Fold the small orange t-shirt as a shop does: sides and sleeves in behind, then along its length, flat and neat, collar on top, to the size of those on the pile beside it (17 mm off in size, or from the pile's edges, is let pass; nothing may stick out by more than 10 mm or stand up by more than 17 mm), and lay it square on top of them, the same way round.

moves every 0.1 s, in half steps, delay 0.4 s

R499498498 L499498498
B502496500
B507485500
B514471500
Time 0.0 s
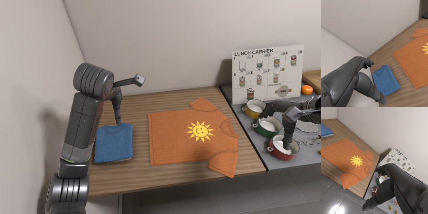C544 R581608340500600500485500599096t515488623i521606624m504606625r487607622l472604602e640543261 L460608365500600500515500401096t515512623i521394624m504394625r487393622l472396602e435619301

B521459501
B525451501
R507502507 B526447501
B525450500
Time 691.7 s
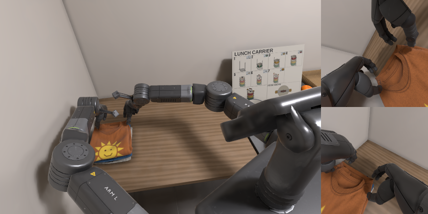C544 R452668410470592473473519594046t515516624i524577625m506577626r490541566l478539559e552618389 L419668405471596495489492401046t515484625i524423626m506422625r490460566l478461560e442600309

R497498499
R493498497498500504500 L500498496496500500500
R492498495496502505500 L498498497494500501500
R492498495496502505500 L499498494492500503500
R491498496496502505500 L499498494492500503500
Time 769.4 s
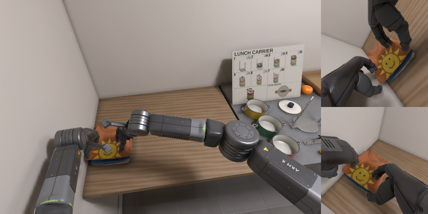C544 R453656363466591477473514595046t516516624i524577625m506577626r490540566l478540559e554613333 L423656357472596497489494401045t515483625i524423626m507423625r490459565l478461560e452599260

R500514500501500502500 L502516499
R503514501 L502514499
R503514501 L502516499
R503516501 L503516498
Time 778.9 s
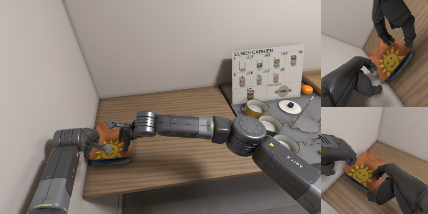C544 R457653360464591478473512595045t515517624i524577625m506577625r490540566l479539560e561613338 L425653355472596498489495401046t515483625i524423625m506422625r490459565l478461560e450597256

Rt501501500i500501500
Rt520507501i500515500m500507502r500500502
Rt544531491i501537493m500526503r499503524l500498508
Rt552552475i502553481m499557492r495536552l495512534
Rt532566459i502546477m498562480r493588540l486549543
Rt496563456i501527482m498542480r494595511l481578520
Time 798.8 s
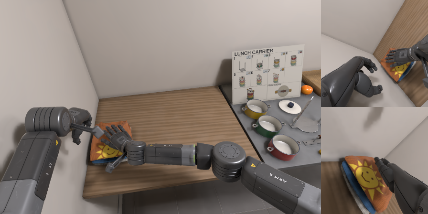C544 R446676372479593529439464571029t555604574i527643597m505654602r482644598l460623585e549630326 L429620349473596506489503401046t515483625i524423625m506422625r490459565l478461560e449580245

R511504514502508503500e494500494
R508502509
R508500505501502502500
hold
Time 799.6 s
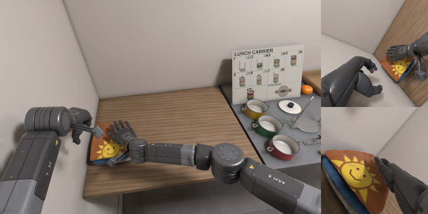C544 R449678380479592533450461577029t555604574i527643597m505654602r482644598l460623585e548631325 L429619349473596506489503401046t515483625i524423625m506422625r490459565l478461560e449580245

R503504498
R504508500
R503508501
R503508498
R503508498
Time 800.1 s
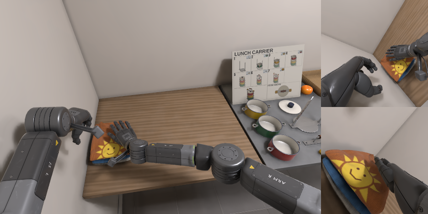C544 R449679380479592533450461577029t555604574i527643597m505654602r482644598l460623585e548631325 L429620349473596506489503401046t515483625i524423625m506422625r490459565l478461560e449580245

R503508498
R504508500
R503508498
R504508500
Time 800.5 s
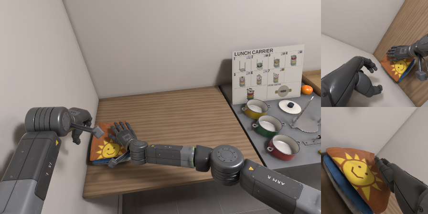C544 R449681380479592533450461577029t555604574i527643597m505654602r482644598l460623585e548632324 L429620349473596506489503401046t515483625i524423625m506422625r490459565l478461560e449580245

R504508500
R504508500
R503508498
R503506498
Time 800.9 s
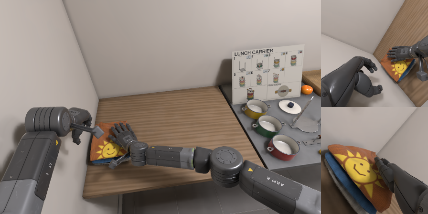C544 R449683380479592533450461577029t555604574i527643597m505654602r482644598l460623585e547633323 L429620349473596506489503401046t515483625i524423625m506422625r490459565l478461560e449580245

R503508498
R503508498
R503508498
R503506498
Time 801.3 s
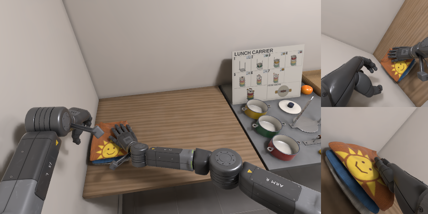C544 R449685380479592533450461577029t555604574i527643597m505654602r482644598l460623585e547634323 L429620349473596506489503401046t515483625i524423625m506422625r490459565l478461560e449580245

R504506500
R504508500
R504508500
R503508498
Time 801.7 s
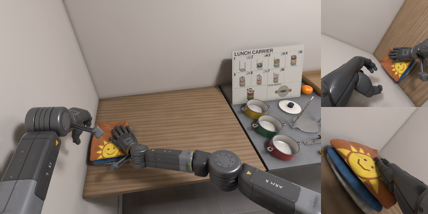C544 R449687380479592533450461577029t555604574i527643597m505654602r482644598l460623585e546635321 L429620349473596506489503401046t515483625i524423625m506422625r490459565l478461560e449580245

hold
R503502498r501500500
hold
hold
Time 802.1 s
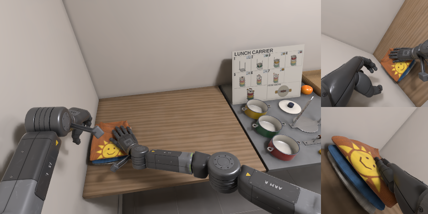C544 R449689380479592533450461577029t555604574i527643597m505654602r482645598l460623585e545636320 L429620349473596506489503401046t515483625i524423625m506422625r490459565l478461560e449580245

Rt501500500
Ri500501500
hold
Rm500499500
Rt501500500
Ri500499501
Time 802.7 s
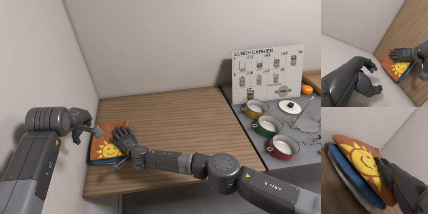C544 R449689380479592533450461577030t555604574i527643597m505654602r483645597l460623585e545636320 L429620349473596506489503401046t515483625i524423625m506422625r490459565l478461560e449580246

Rt501499500
Rt499500500i500499501m500501500r500499501
Ri500499501
hold
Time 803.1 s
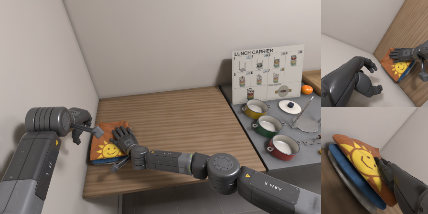C544 R449689380479592533450461577030t557604574i527645596m505653602r482645597l460623585e545636320 L429620349473596506489503401046t515483625i524423625m506422625r490459565l478461560e449580246

Rt500500501i500499501
R503496498i500499501
R504484500
R504470500t499500500i500499501r500500501
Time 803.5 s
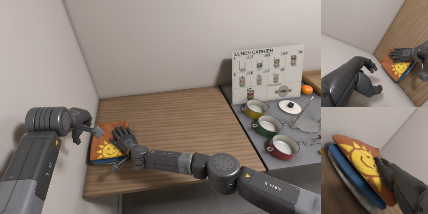C544 R449689380479592533450461577030t556604574i527644596m505654601r482645597l460623585e545636320 L429620349473596506489503401046t515483625i524423625m506422625r490459565l478461560e449580246

R504458500t501500500
R504452500t499500500
R503450498i500501499
R507454496t499500500
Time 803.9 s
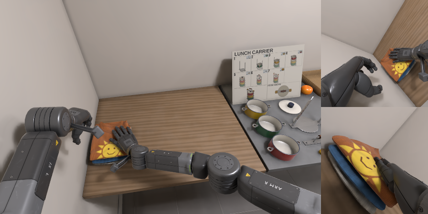C544 R449688380479592533450461577030t556604575i527643597m505654602r482645597l460623585e545636320 L429620349473596506489503401046t515483625i524423625m506422625r490459565l478461560e449580246

R512456493497502499500r500500499
R520458487497504499500e522478529
R533462477496506498500r500500499e534478536
R544464468496508498500r500499500e543482539
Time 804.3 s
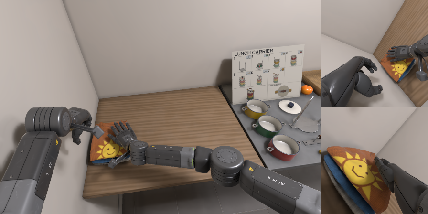C544 R449680380479592533450461577030t555604575i527643597m505654602r482645598l460623585e548633324 L429620349473596506489503401046t515483625i524423625m506422625r490459565l478461560e449580245

R557466460493510497500r500499500e548486539
R563470454492510495500r500503496
R567476452492510495500
R564484451492510495500
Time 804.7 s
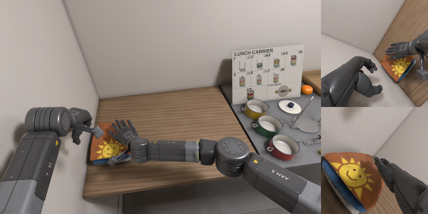C544 R453673377481593532452463579030t555604575i527644597m505654602r483642601l460623585e552629330 L429620349473596506489503401046t515483625i524423625m506422625r490459565l478461560e449580245

R559492454491510496500
R554496457491510496500e528498515
R553500460492508495500e527498514
R551498461492508495500e525498513
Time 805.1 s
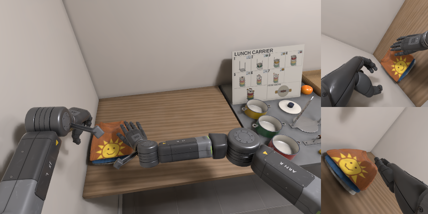C544 R465668369485594529457467584030t555604575i527644596m505654602r483641602l460623585e562627337 L429619349473596506489503401046t515483625i524423625m506422625r490459565l478461560e449580245

R549500461492508495500
R545498463493506497500
R542498465493506497500
R541498468493506497500
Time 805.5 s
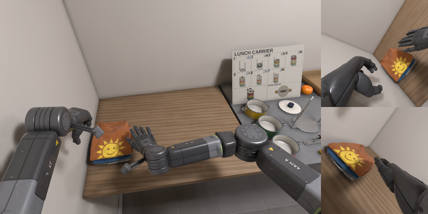C544 R475667361488596526461472588030t555604575i527644596m505654602r483641602l460623585e569627341 L429620349473596506489503401046t515483625i524423625m506422625r490459565l478461560e449580245

R536498471
R532496476496504498500
R527498479
R522498482497502499500e507496503
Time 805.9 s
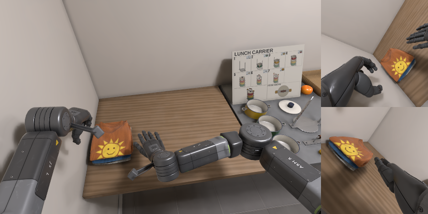C544 R484667354491597522465477591030t555604575i527644596m505654602r483641602l460623585e573628343 L429620349473596506489503401046t515483625i524423625m506422625r490459565l478461560e449580246

hold
hold
hold
R502496499
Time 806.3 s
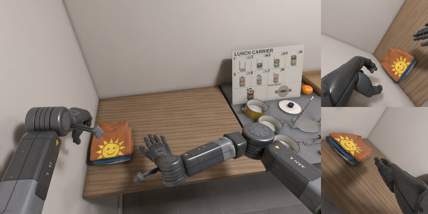C544 R489667349493598520467479592030t555604575i527644596m505654602r483641602l460623585e576628344 L429620349473596506489503401046t515483625i524423625m506422625r490459565l478461560e449580246

hold
B501499500
R502498499 B508496500
B521490500
B535484500
R502504511497500499500 B544479500
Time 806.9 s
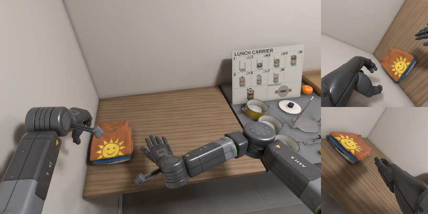C544 R490667349493598519467479592030t555604575i527644596m505654602r483642602l460623585e577628344 L429620349473596506489503401046t515483625i524423625m506422625r490459565l478461560e449580246

R501504509 B548476500
B547477500
B542480500
B531485500
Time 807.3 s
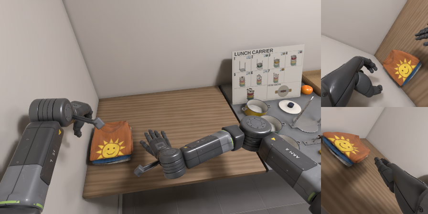C544 R489667358493598520467479592030t555604575i527644596m505654602r483642602l460623585e575628352 L428619359473596507489504401046t515483625i524423625m506422625r490459565l478461560e448580254

B517492501
hold
hold
hold
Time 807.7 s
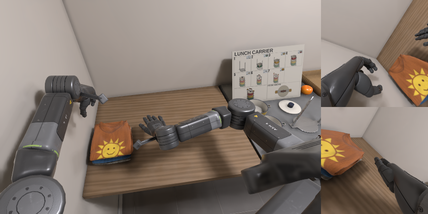C544 R485668381493598518467480592030t555604575i527644596m505654602r483642602l460623585e572628374 L425620382473596506489503401046t515483625i524423625m506422625r490459565l478461560e445580275

hold
hold
hold
hold
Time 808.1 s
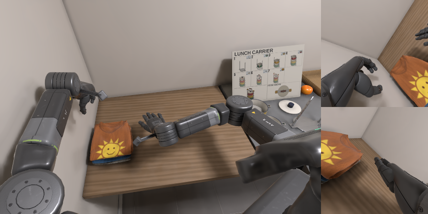C544 R485667382493598519466480592030t555604575i527644596m505654602r483642602l460623585e571628379 L424619382472596507489504401046t515483625i524423625m506422625r490459565l478461560e444579279

hold
hold
hold
hold
